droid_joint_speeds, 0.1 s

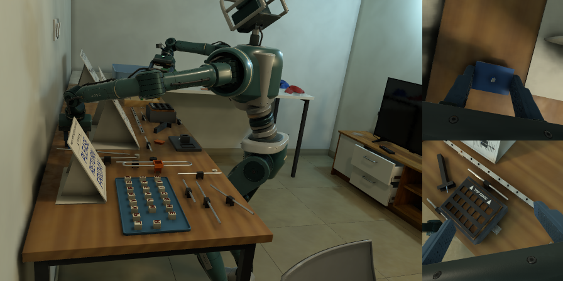R joints 96 36 -99 45 136 -86 -85, 606 -243 213, -2 64 -77, 100 3 1, 110. L joints 75 64 -92 65 108 -60 -54, 536 459 24, 23 -26 -94, -75 -66 0, 49. Torso joints 351. Base. Camera -417 1517 509, 34 -89 -30, -91 -39 11

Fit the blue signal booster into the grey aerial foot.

[0.00, 0.00, 0.00, 0.01, 0.00, 0.00, 0.00, 0.00, 0.11, 0.06, 0.03, 0.10, -0.05, -0.12, 0.08, 0.65, 0.001, 0.000, 0.000, 0.00]
